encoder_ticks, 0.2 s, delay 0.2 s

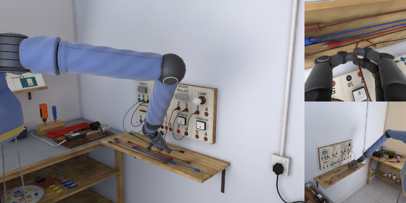R joints 79 67 -124 97 0 -32 44, 827 -570 874, 74 -8 -67, 40 85 34, 0, tips 0 -8 159, 15 4 161, -15 4 161. Torso joints 881. Base. Camera -832 -1059 1577, 92 31 -24, 32 -95 -1
2944,2810,636,3157,2048,1685,2549,0,0,-8,159,15,4,161,-15,4,161,881,0,0,2048

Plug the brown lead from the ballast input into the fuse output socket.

2918,2839,684,3174,2000,1708,2544,0,0,-2,155,15,-2,157,-15,-2,157,882,0,0,2048
